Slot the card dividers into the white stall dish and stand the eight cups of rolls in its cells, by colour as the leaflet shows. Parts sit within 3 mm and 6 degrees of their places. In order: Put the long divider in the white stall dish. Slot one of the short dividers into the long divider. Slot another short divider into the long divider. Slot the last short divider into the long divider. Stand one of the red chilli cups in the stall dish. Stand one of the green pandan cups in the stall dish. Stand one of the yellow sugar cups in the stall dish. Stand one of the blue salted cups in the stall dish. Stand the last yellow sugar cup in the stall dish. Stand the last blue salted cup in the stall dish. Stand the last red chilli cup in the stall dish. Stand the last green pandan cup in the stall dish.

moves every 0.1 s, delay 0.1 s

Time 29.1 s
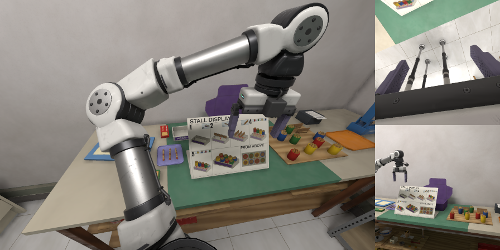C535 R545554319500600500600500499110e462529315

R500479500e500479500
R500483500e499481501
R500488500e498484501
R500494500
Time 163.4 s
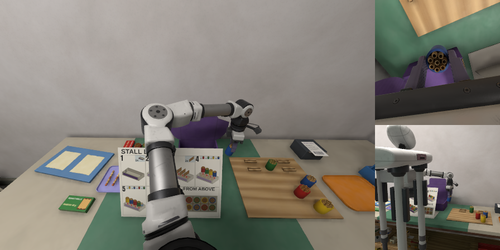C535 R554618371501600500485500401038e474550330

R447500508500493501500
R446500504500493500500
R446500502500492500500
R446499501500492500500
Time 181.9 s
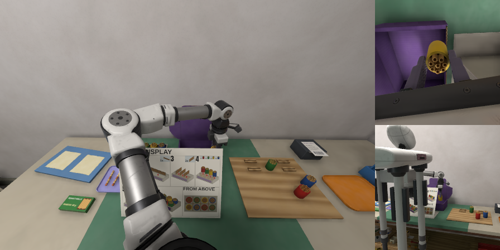C535 R530616364500600500520500402038e450549318

R443500501500488500500
R443500501500488500500e467501469
R443499501500488500500e470502469
R444500501500489501500e473502469
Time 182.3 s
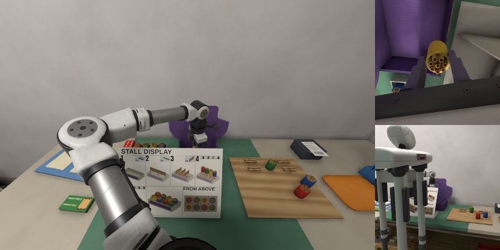C535 R506616365500600500537500407038e436549305

R443500501500489501500
R443500501500489500500
R443499501500488500500
R443500501500488500500
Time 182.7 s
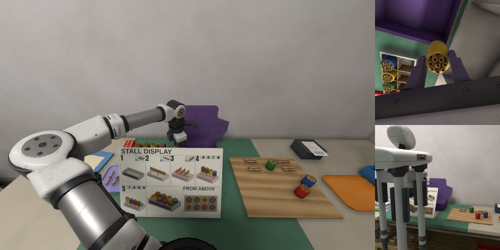C535 R482616365500600500551500414038e426549293

R443500501500488501500
R443500501500489501500
R443500501500489501500
R443501505500490500500e491508486
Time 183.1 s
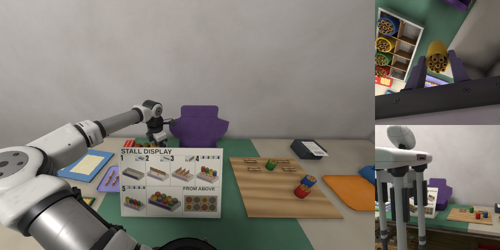C535 R458616366500600500565500424038e421550283

R444501510500493500500e493511493
R447501518500496500500
R451501525
R458501531
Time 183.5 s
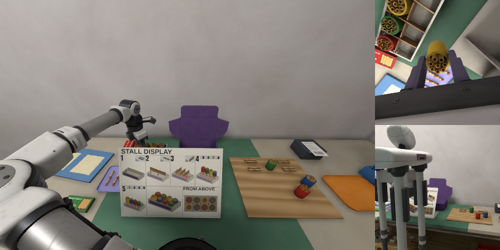C535 R435616371501600500571500430038e420555284

R465501532
R475500527
R484500518
R493500509
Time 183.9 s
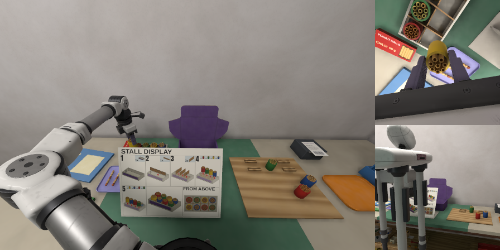C535 R422616382501600500572499430038e423558293

R498500503500500501500
hold
hold
R500506501
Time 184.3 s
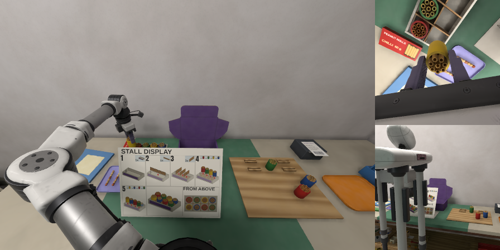C535 R421616384500600500571500430038e424558294

R500512502
R500522502
R500527502500501500500
R500529501
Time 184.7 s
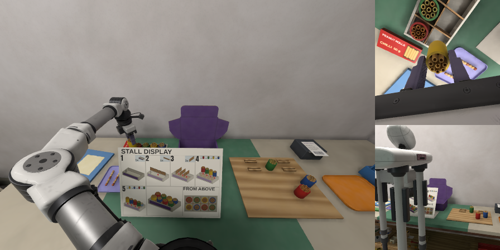C535 R421623384500600500571500430038e423562295

R500527501
R500527500
R500526500
R500522500
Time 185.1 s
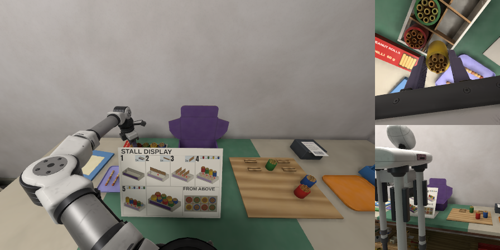C535 R421634385500600500571500429038e423568296

R500517500
R500512500
R500509500
R500506500
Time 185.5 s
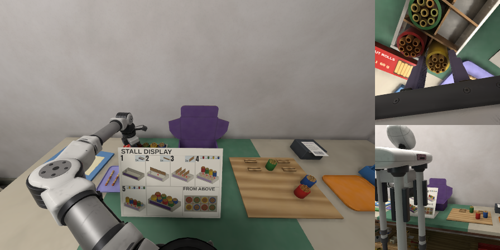C535 R421641385500600500571500429038e423570296

hold
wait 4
R499500499
hold
hold
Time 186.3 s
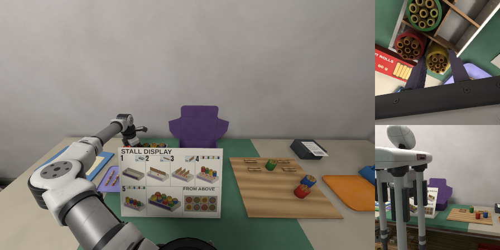C535 R421642385500600500571500429038e422571296

hold
R500500500500500500511
hold
hold
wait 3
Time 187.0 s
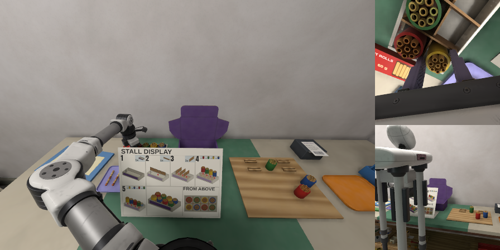C535 R420642385500600500571500429049e422571296

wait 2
R500493500
R501483500500500499500
R502472500
R505466500
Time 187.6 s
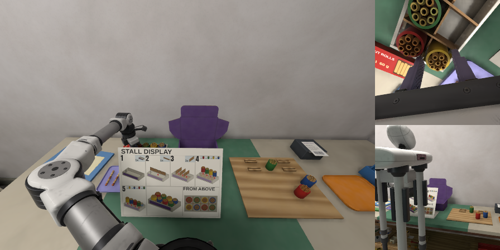C535 R421637384500600500571500429049e423568295

R519467498
R535474496
R549484494500504500500
R555491492500508500500
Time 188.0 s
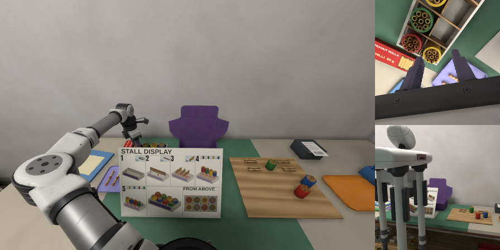C535 R431625383500600500571500429049e423560294

R558496492500511500500e503495503
R558498493500512500500
R559500493500512499500
R559500492500512499500
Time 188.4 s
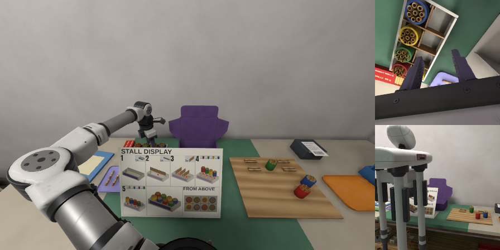C535 R455624380500600500559501419049e425558296

R559500492500511499500
R559500492499511500500
R558500493499512500500
R558500493500512500503
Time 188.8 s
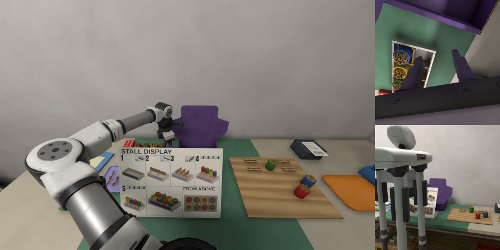C535 R479624377500600500545500411049e431556303

R558499492500511499500
R558499492500511499500e521502524
R558500492500512500500e524502525
R559500492500512500500e527503526
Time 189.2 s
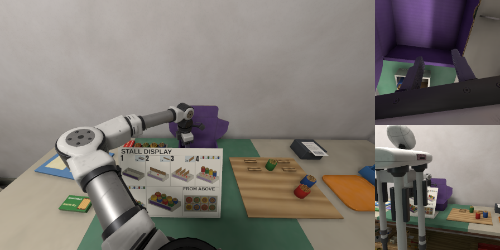C535 R503624373500600500529500404049e440556313

R558500493500511500500e530502526
R558500493500511499500e532501525
R558500493500512500500e536500525
R558500492500512500500
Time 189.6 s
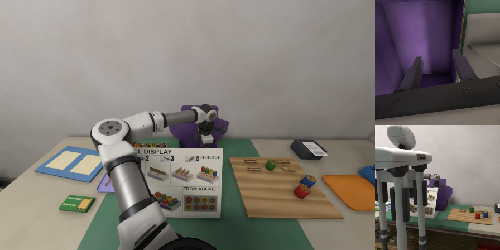C535 R528624370500600500513500401052e454556323

R558500492500511500500
R558500493500511499500
R558499493500512499500
R558500493500512500500
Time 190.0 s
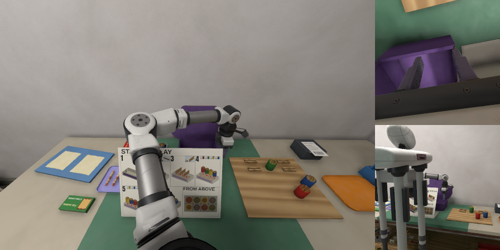C535 R552624367500600500496500400052e472557332

R559500492501511500500
R559500492501511500500
R558500493500511499500
R558500493500512499503
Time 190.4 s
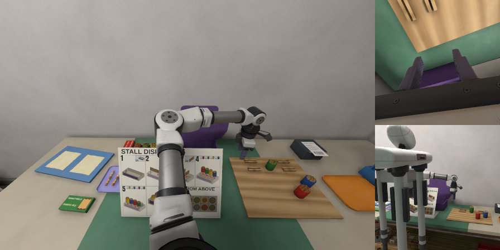C535 R576624363500600500480500402052e494559336

R558500493500512500500
R559500493501511500500
R559500493501511500500
R558500493501511500500
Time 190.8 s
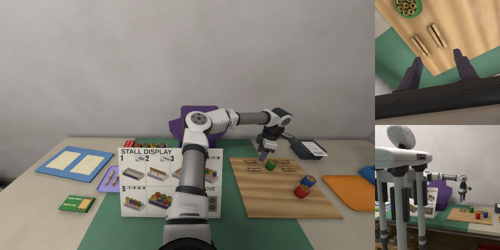C535 R600624360500600500464500407055e517562335

R554500493500511500500
R549501494500510499500
R537501496501507499500
R524500497501505499500
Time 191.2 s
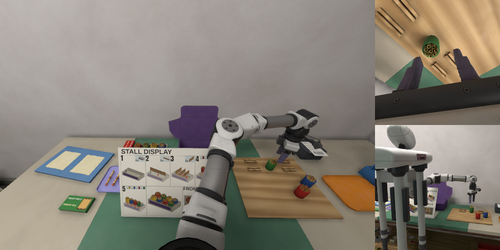C535 R622624357500600499450499413055e538565329

R512499499
hold
hold
hold
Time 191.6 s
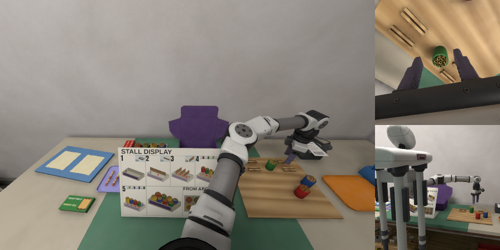C535 R627624356500600500448500415055e541566327

B498498500
B493491500
B486482500
B479473500
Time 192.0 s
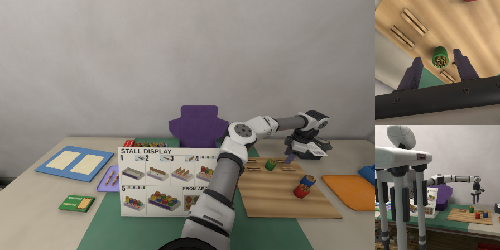C535 R627623356501600500448500415055e543565326

B474466500
B472463500
B473465500
B476470500
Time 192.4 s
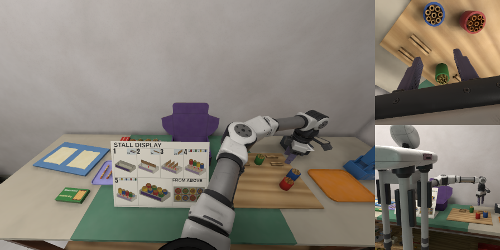C535 R626624356501600500448500415055e543566326

B482477500
B489486500
hold
hold
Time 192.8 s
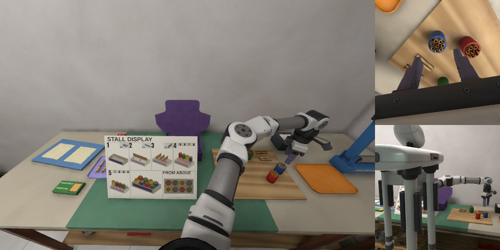C535 R626624356500600500448500415055e541566327

hold
hold
hold
hold
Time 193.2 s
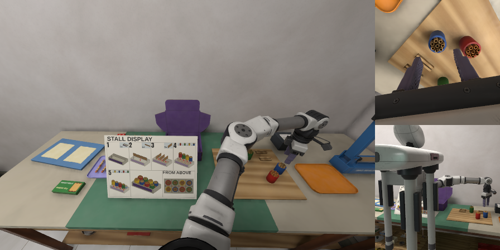C535 R626624356501600500448500415055e541566327

hold
R500506500
R501512499500500501500
R501522499
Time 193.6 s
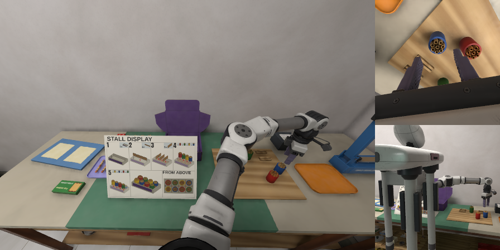C535 R627626356500600500448500415055e541567327

R502529499
R501532500
R500528500
R500520500
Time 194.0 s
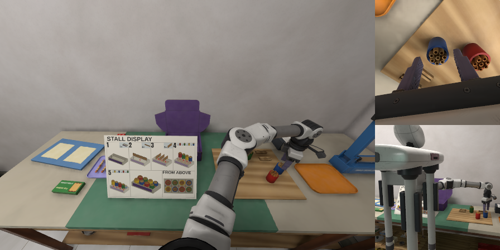C535 R627638356500600500448500415055e542572327

R500514499
hold
R500502500
hold
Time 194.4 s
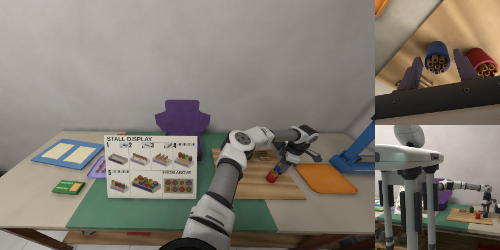C535 R627641356500600500448500415055e542574327

R500500500500500500481
R500500500
hold
hold
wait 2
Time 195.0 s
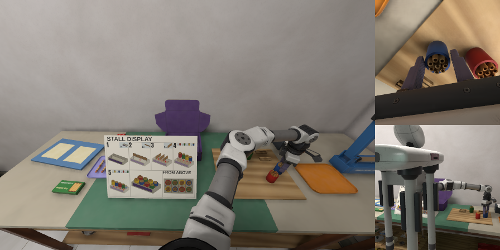C535 R627641356500600500448500415040e542574327

hold
hold
R500500500500500500496
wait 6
R500494500
R500485500500500499500
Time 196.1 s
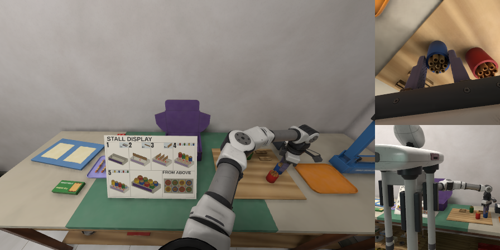C535 R627641356500600500448500415038e542574327

R500472501
R500463501
R500458501
R500459500
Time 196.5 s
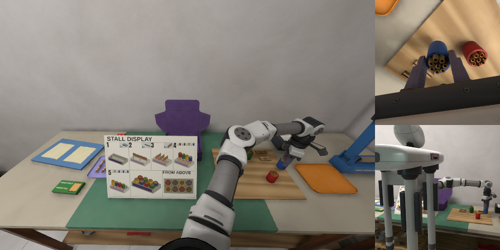C535 R627627356501600500448501415038e541567327

R500468500
R500479500
R500490500
hold
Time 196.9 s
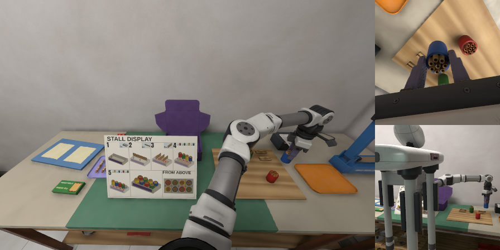C535 R627617356501600500448500415038e542562326

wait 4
R501500501
hold
hold
hold
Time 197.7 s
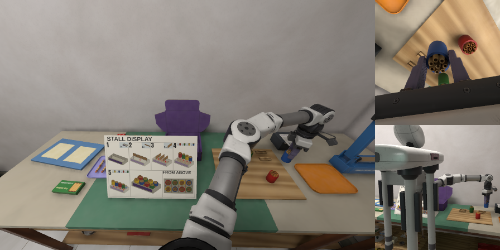C535 R627617356501600500448500415038e542562326

B501502500
B504508500
B508516500
B512525500
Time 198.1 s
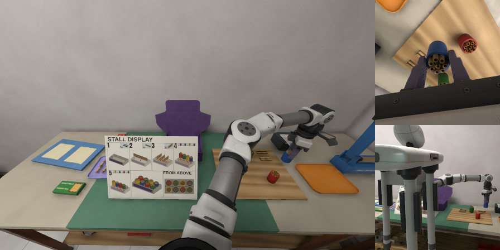C535 R627617356500600500448500415038e542563326

B516531500
R499500500 B519536500
B520539499
B520540499
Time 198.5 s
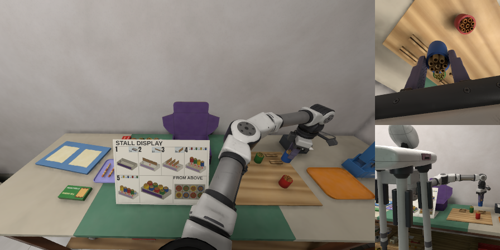C535 R627617356501600500448500415038e542562326

B519538500
B517534500
B514528500
B510521500
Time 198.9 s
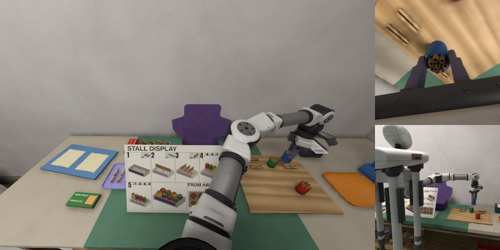C535 R627617356501600500448500415038e542562326

B506512500
hold
hold
hold
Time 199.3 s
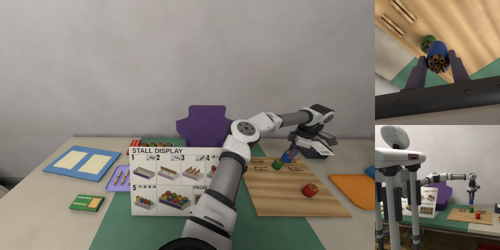C535 R627617356501600500448500415038e542563326

hold
hold
hold
hold
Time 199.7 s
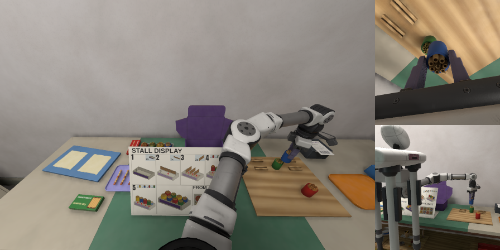C535 R627617356501600500448500415038e542563326

R492500501500498500500
R483500503500496501500
R468499505500494501500
R457499506500492500500
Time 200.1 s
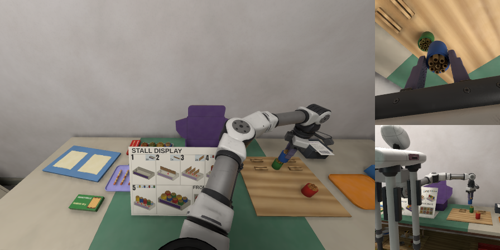C535 R621617357500600500452500412038e535561329

R448499508499489500500
R444500508499488500500
R442500508499488500500
R442499508499488500500
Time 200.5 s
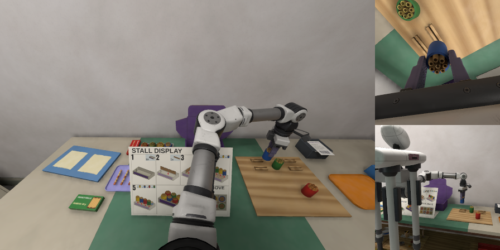C535 R598617361500600500467501406038e512557335

R442499509499488500500
R442500509500488501500
R442500509500488501500
R442499509500488500500
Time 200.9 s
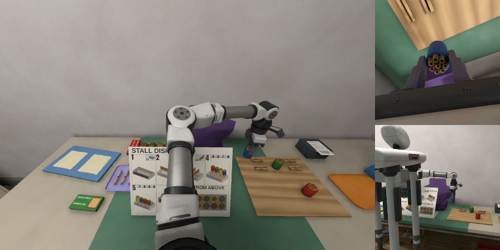C535 R574617364500600501484500401038e490554335

R442499509499488500500
R442500508499488500500e453498487
R443500508500488500500e455499485
R443500509500488500500e456499482
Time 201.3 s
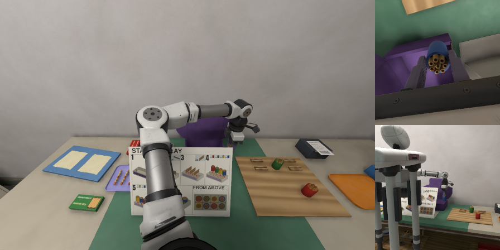C535 R550617368501600500501500400038e469553329

R442500509500488501500
R442500509499488501500
R443500509500488500500
R443500509500487500500
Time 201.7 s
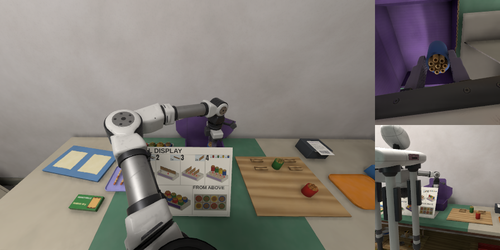C535 R526617372500600500518500402038e453551321

R443500508500488500500
R442500509500488501500
R442500509500488501500e474503478
R442500509500488500500
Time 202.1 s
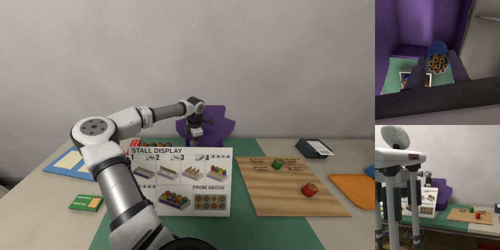C535 R502617376500600500535500407038e441551311

R443500509500488500500
R443500509500488500500
R443500509500488501500
R442501509500488501500
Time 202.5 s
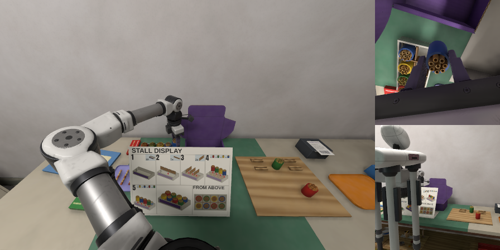C535 R478617380500600500551500414038e432552303

R442500509500488500500
R443500509500488500500
R446500508500488500500
R452501507500489501500
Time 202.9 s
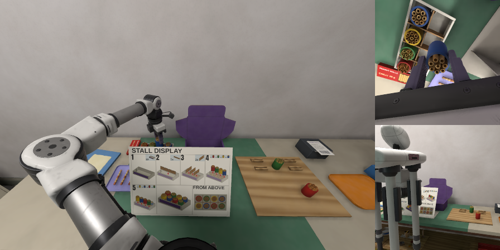C535 R455617384501600500565500424038e428554298

R464500506500492501500
R476500504500495501500
R488500502
hold
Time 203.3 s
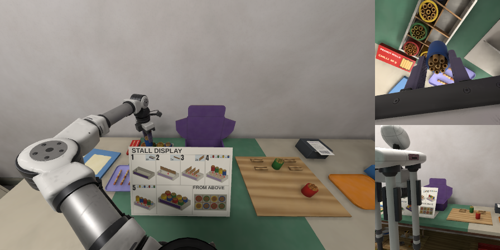C535 R444617386500600500571500430038e427555298

hold
hold
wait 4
R500505500
R500512500500500499500
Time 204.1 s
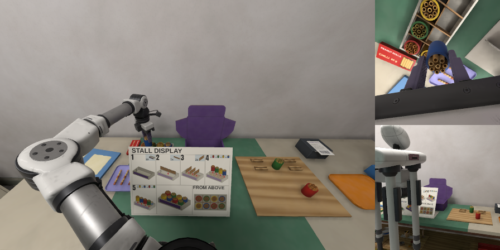C535 R444617386500600500571500430038e427555298

R500521500
R500527500
R501529500e496518501
R501528500e496518500
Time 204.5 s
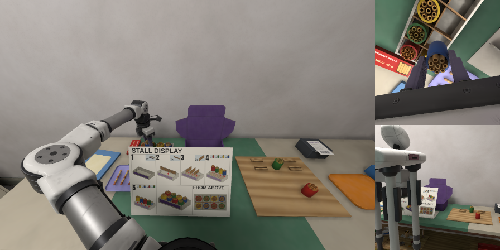C535 R444628386501600500571499430038e426560298

R501527500e498513501
R500525500e499510501
R501521500e499510501
R500517500
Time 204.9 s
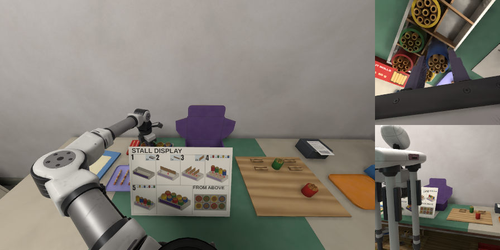C535 R444638386501600500571499430038e425566299

R500513500
R500510500
hold
hold
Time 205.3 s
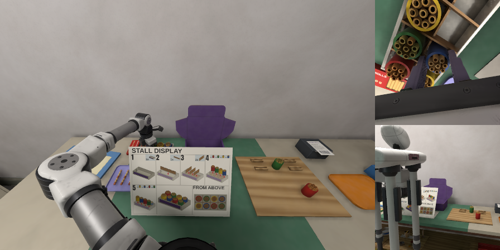C535 R444642386500600500571500430038e425568300

hold
R500500500500500500511
hold
hold
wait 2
